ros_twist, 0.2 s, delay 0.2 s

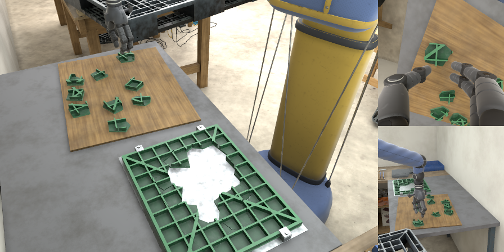R 459 -681 85, 0 1 -100, 8 100 1, 44, tips 0 -34 177, 15 33 178, -15 33 178. Base. Camera 1216 429 754, -55 -52 -65, -68 73 0

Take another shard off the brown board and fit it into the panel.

twist: {linear: {x: -0.011, y: -0.030, z: -0.044}, angular: {x: 0.00, y: 0.00, z: 0.00}}
gripper: {position: 0.044}
thumb: {thumb_x: 0.000, thumb_y: 0.000, thumb_z: 0.000}
index: {index_x: 0.000, index_y: 0.000, index_z: 0.000}
middle: {middle_x: 0.000, middle_y: 0.000, middle_z: 0.000}
cmd_vel: {linear: {x: 0.000, y: 0.000}, angular: {z: 0.00}}
